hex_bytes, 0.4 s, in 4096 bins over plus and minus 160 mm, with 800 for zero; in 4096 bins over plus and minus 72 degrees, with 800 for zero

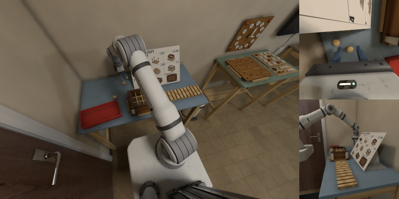R -209 640 676, 14 99 3, 25 -1 -97, 46. Base. Camera 738, 0 83 56, 100 0 0

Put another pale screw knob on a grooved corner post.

8495D794A8078047FC941800800800
